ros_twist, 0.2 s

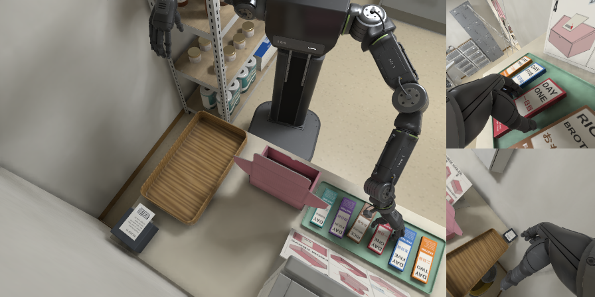R 486 -294 560, 0 0 -100, 100 0 0, 81, tips 13 -10 103, 18 89 104, 3 90 105, -11 90 102, -24 88 86. L 650 468 23, 23 -2 -97, -27 -96 -4, 59, tips 13 -4 105, 18 -75 106, 3 -75 105, -10 -76 102, -24 -77 91. Base. Camera 1021 84 1162, -40 -21 -89, -33 94 -7

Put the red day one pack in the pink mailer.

right_twist: {linear: {x: 0.000, y: 0.000, z: 0.000}, angular: {x: 0.00, y: 0.00, z: 0.00}}
right_gripper: {position: 0.081}
right_thumb: {thumb_x: 0.000, thumb_y: 0.000, thumb_z: 0.000}
right_index: {index_x: 0.000, index_y: 0.000, index_z: 0.000}
right_middle: {middle_x: 0.000, middle_y: 0.000, middle_z: 0.000}
right_ring: {ring_x: 0.000, ring_y: 0.000, ring_z: 0.000}
right_little: {little_x: 0.000, little_y: 0.000, little_z: 0.000}
left_twist: {linear: {x: 0.002, y: 0.000, z: -0.010}, angular: {x: 0.00, y: 0.00, z: 0.00}}
left_gripper: {position: 0.059}
left_thumb: {thumb_x: 0.000, thumb_y: 0.000, thumb_z: 0.000}
left_index: {index_x: 0.000, index_y: 0.000, index_z: 0.000}
left_middle: {middle_x: 0.000, middle_y: 0.000, middle_z: 0.000}
left_ring: {ring_x: 0.000, ring_y: 0.000, ring_z: 0.000}
left_little: {little_x: 0.000, little_y: 0.000, little_z: 0.000}
cmd_vel: {linear: {x: 0.000, y: 0.000}, angular: {z: 0.00}}
